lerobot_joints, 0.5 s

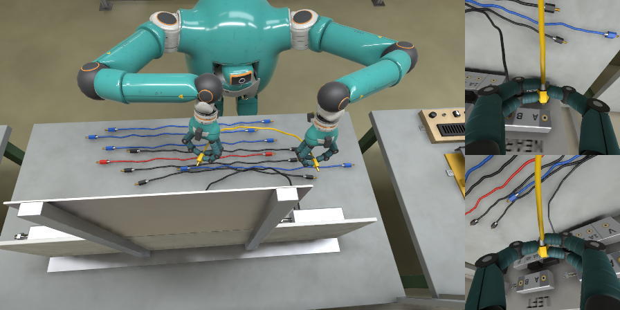R joints 113 58 -67 112 88 -101 15, 486 -127 202, 31 -14 -94, 44 90 2, 8, tips 0 -14 129, 12 9 131, -12 14 131. L joints 110 72 -68 108 91 -92 -23, 523 208 205, 29 4 -96, -10 99 1, 8, tips 0 14 130, 12 -10 130, -12 -12 132. Torso joints 436. Base. Camera 838 -82 931, -43 6 -90, 7 100 3
{"right_j1.pos": 113.4, "right_j2.pos": 58.1, "right_j3.pos": -66.7, "right_j4.pos": 112.5, "right_j5.pos": 87.8, "right_j6.pos": -101.4, "right_j7.pos": 14.8, "right_grip.pos": 7, "right_thumb_x.pos": 0.0, "right_thumb_y.pos": -13.9, "right_thumb_z.pos": 129.5, "right_index_x.pos": 11.5, "right_index_y.pos": 8.8, "right_index_z.pos": 130.9, "right_middle_x.pos": -11.5, "right_middle_y.pos": 14.2, "right_middle_z.pos": 131.3, "left_j1.pos": 110.5, "left_j2.pos": 72.2, "left_j3.pos": -68.0, "left_j4.pos": 108.0, "left_j5.pos": 91.1, "left_j6.pos": -91.7, "left_j7.pos": -22.8, "left_grip.pos": 6, "left_thumb_x.pos": 0.0, "left_thumb_y.pos": 14.3, "left_thumb_z.pos": 130.3, "left_index_x.pos": 11.5, "left_index_y.pos": -9.8, "left_index_z.pos": 130.2, "left_middle_x.pos": -11.5, "left_middle_y.pos": -11.8, "left_middle_z.pos": 131.7, "t1.pos": 436.2, "forward.pos": 0.0, "left.pos": 0.0, "turn_left.pos": 0.0}

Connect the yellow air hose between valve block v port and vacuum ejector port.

{"right_j1.pos": 119.2, "right_j2.pos": 42.7, "right_j3.pos": -71.9, "right_j4.pos": 98.2, "right_j5.pos": 86.4, "right_j6.pos": -96.1, "right_j7.pos": 6.5, "right_grip.pos": 0, "right_thumb_x.pos": 0.0, "right_thumb_y.pos": 0.5, "right_thumb_z.pos": 120.4, "right_index_x.pos": 11.5, "right_index_y.pos": -2.7, "right_index_z.pos": 124.0, "right_middle_x.pos": -11.5, "right_middle_y.pos": 0.6, "right_middle_z.pos": 124.0, "left_j1.pos": 106.7, "left_j2.pos": 69.8, "left_j3.pos": -68.8, "left_j4.pos": 100.1, "left_j5.pos": 89.2, "left_j6.pos": -86.8, "left_j7.pos": -36.1, "left_grip.pos": 0, "left_thumb_x.pos": 0.0, "left_thumb_y.pos": -0.7, "left_thumb_z.pos": 120.3, "left_index_x.pos": 11.5, "left_index_y.pos": 0.4, "left_index_z.pos": 124.5, "left_middle_x.pos": -11.5, "left_middle_y.pos": 3.0, "left_middle_z.pos": 123.4, "t1.pos": 436.9, "forward.pos": 0.1, "left.pos": 0.0, "turn_left.pos": 0.0}
